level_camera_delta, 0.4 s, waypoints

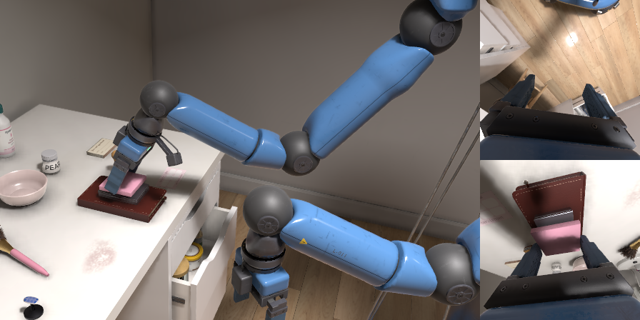R -222 633 957, -40 91 12, -29 0 -96, 75. L 70 684 625, 0 100 0, 48 0 -88, 94. Camera 700, 3 51 86, 100 -6 0

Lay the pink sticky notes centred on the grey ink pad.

R500507499500500500494 L500500500
